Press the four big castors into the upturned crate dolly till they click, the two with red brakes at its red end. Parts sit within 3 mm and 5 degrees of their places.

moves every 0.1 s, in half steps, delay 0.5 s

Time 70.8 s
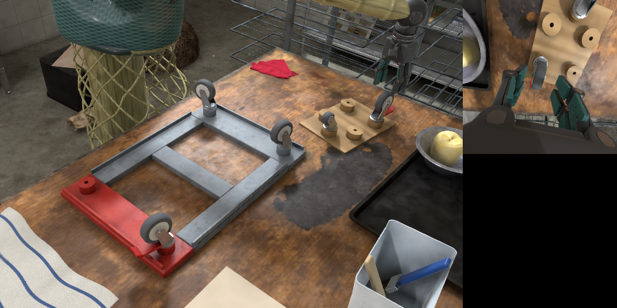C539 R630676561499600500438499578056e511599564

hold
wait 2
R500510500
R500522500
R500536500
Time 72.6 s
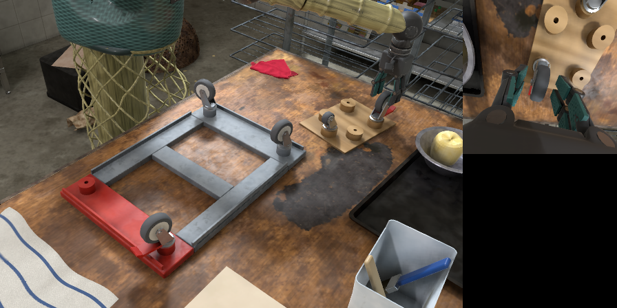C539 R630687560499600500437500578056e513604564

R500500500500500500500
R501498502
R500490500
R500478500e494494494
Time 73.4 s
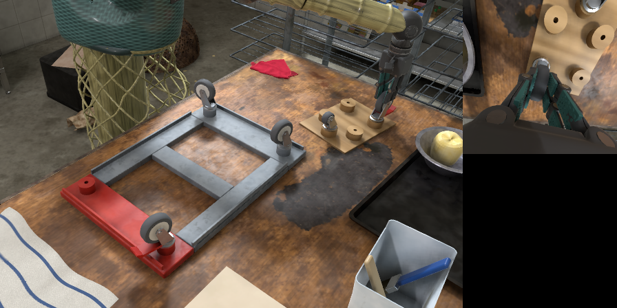C539 R630687561500600500437500578021e512604564

R445444491
R425456488e436430432
R408472486e424434423
R398484484e418440424
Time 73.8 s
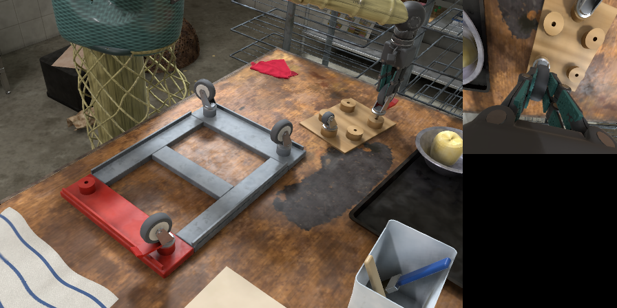C539 R629678560500600500437500578021e511600563

R393492483
R390498482
R389502483
R388504481e416468441
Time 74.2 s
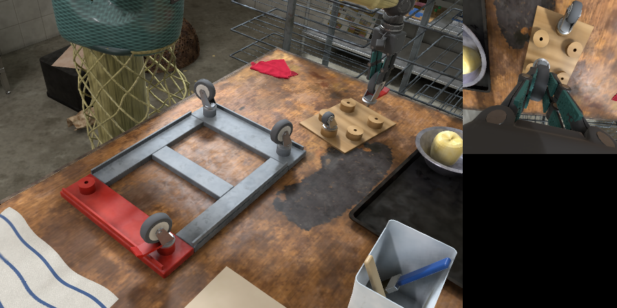C539 R616668558501600499437501578021e501585553

R390502482e414476442
R392502481
R392502481
R391502479
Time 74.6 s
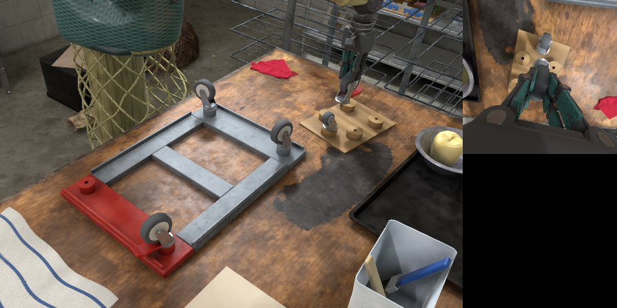C539 R593667555501600499437501578021e482572538

R391502475e408488456
R394502471e406496455
R395504466e403498459
R397504465e401502465
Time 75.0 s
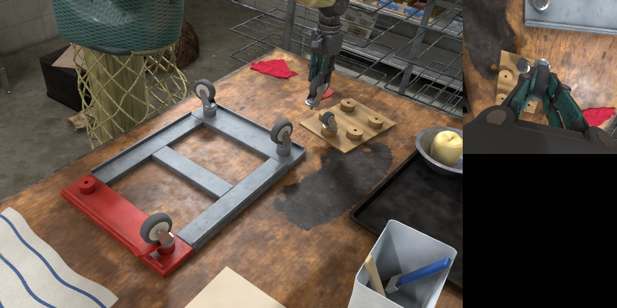C539 R568668551501600499437501578021e463565526

R397502465e398506466
R398502462501500502500e397510469
R399502457e394516471
R400502454e390524473
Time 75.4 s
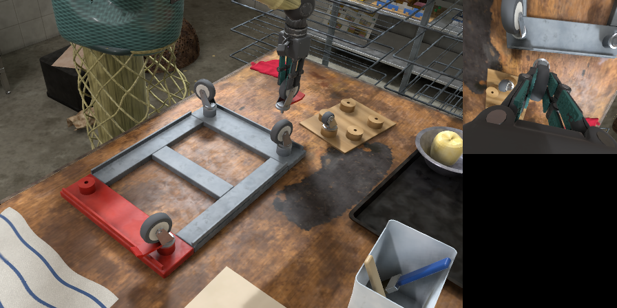C539 R545669545501600499437501578021e442561517

R400502454e387530477
R401502451e385538480
R402502448e382546484
R402502448e380556488
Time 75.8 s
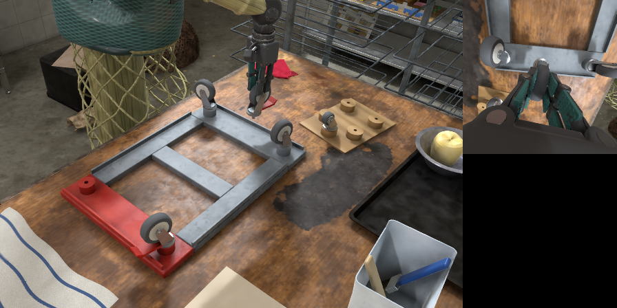C539 R522670537501600500437501578021e419563509

R403504446e377570491
R404504445e380584496
R413502449e389592501
R423502453e400604504
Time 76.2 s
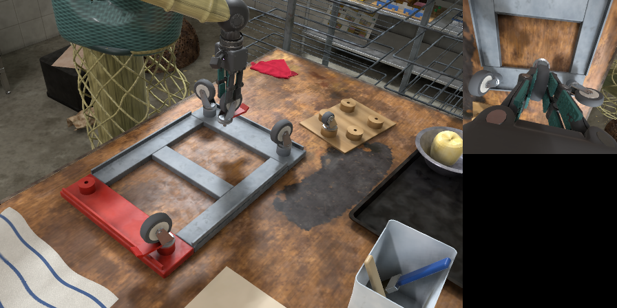C539 R500670526501600500437501578021e393569504

R429502457
R438502461
R447502465
R447502465e454630516
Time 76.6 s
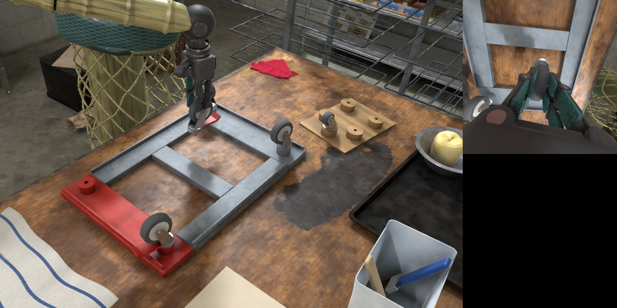C539 R479671515501600500437501578021e365585502

R434502458e452634528
R421504450e446614538
R415504444e448584542
R415502439e450566543
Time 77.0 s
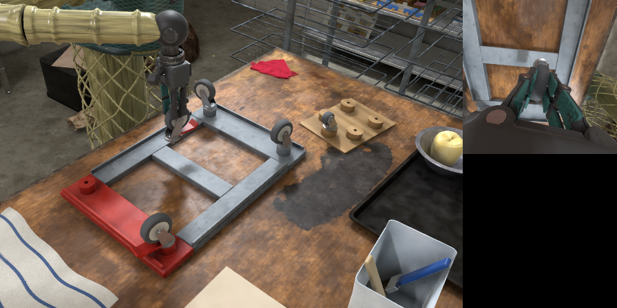C539 R464672505501600500437501578021e345611504

R415502439e459566542
R416500441e465560540
R423502446e466534534
R434500454e461500528
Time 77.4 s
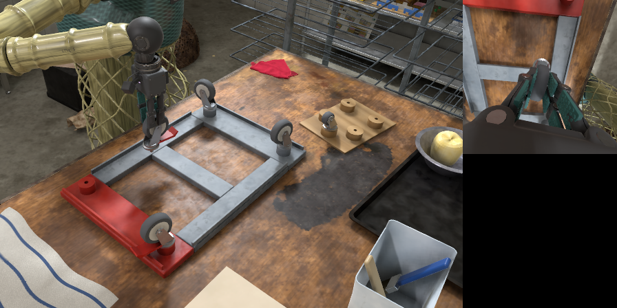C539 R449673496501600500437501578021e334640510

R450498466e467482520
R468498479e477480512
R485496490e483478507
R495496498e488482504
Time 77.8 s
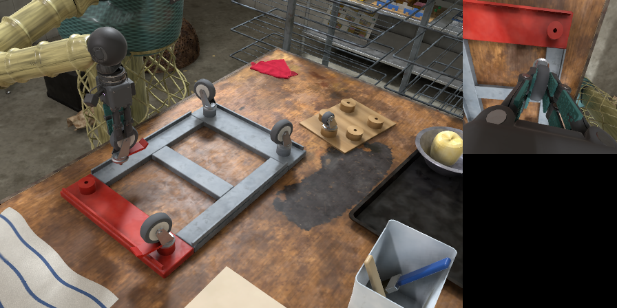C539 R430674482501600500437501578021e324655520

Re492486502
hold
Re495492503
R503496505
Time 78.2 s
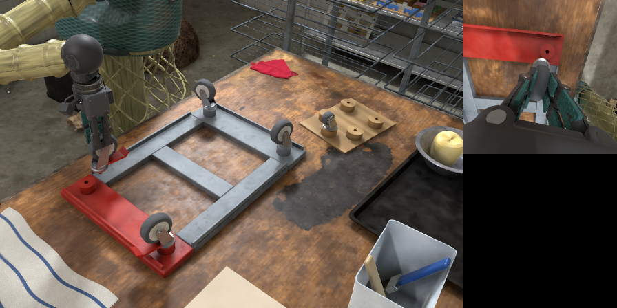C539 R420674474500600500437500578021e318654524

hold
hold
hold
hold
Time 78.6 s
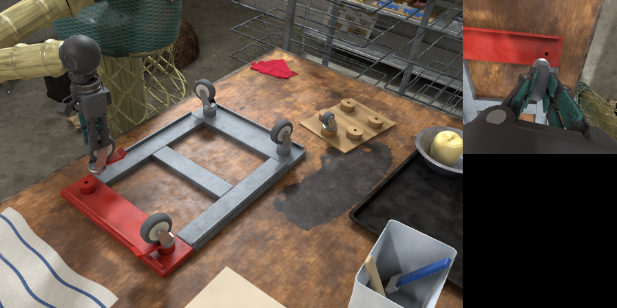C539 R419674474500600500437500578021e316650524

R502498504
R500500504
hold
hold
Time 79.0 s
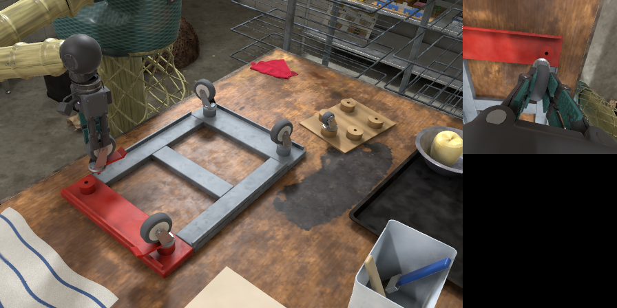C539 R420674474500600499437500578021e316649524

hold
hold
hold
hold
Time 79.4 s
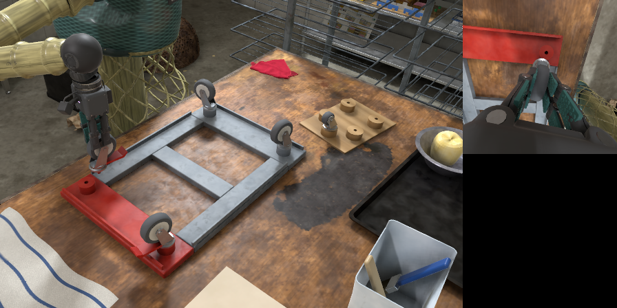C539 R420674475500600499437500578021e316649524

hold
R497500499
R488504495e489496508
R478506489e482488512
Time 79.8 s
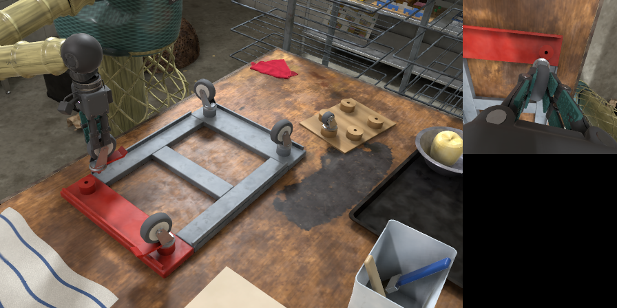C539 R420674475500600499437500578021e316649524

R472508486e481494515
R473508483e485506515
R479508486
R487508493
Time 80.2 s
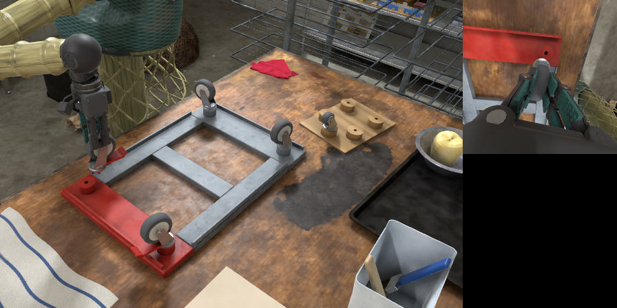C539 R419674475500600499437500578021e316649525

R492506498
R496502500
hold
hold
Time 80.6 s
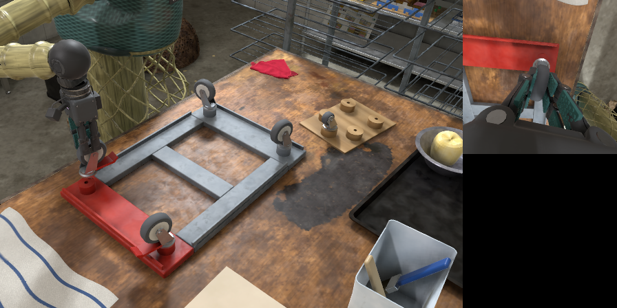C539 R413676471500600500437500578021e312648528

hold
hold
R504496507
R505494509
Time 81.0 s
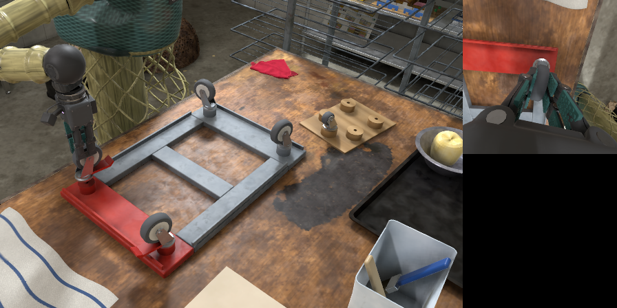C539 R411678469500600500437500578021e311649529

R505494509
R507496508
hold
hold
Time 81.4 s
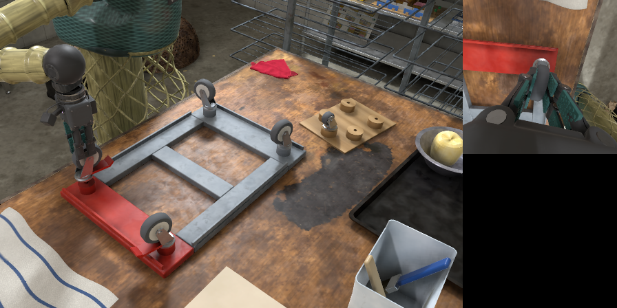C539 R411678469500600500437500578021e311649529

R501502502
R499508503
R499514503
R501516502
